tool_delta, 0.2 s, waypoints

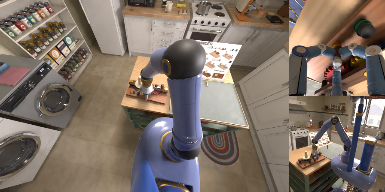R 15 661 385, 0 100 2, 1 -2 100, 9, tips 0 -12 131, 11 6 132, -11 6 132. Base. Camera 713, 0 87 50, 100 0 0

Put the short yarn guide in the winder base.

R500500501500500500511t500494500i504502500m496502500 B500500500
